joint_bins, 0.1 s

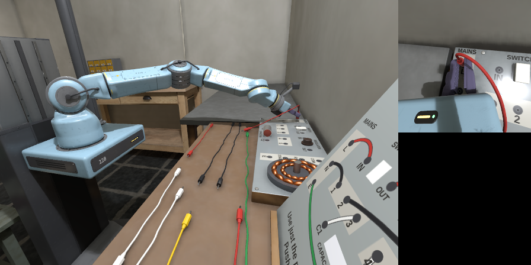R joints -49 84 -64 54 -61 -26 -44, 818 368 62, 80 26 -54, 30 -95 -1, 11. Torso joints 509. Base. Camera 693 -494 304, -31 88 -35, 95 31 -7

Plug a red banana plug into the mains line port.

128 128 128 128 129 128 127 2 128 128 128 128
